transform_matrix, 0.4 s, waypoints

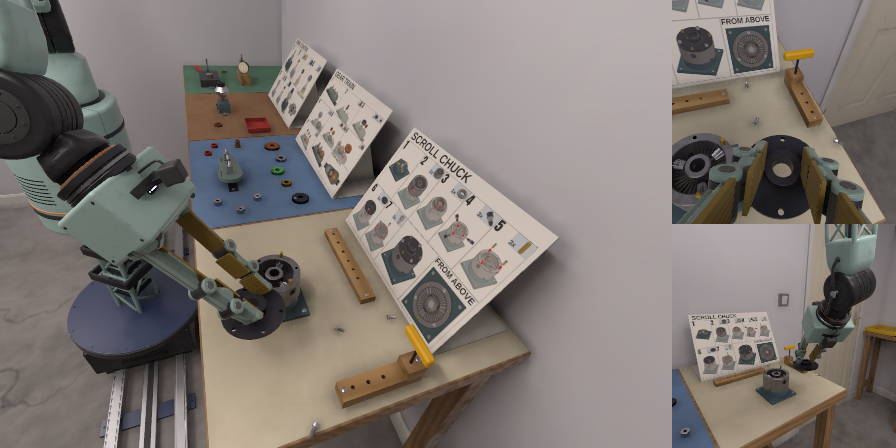R -357 -742 1011, 11 -66 -75, -98 -18 1, 41. Base. Camera -640 -920 1419, 77 15 -62, 27 -96 9
matrix: 0.137 -0.984 0.115 -0.357 -0.734 -0.179 -0.655 -0.742 0.665 0.006 -0.747 1.011; gripper: 0.041
base: 0.000 0.000 0.000

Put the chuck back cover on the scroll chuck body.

matrix: 0.326 -0.896 0.302 -0.278 -0.667 -0.445 -0.598 -0.730 0.670 -0.007 -0.742 1.027; gripper: 0.031
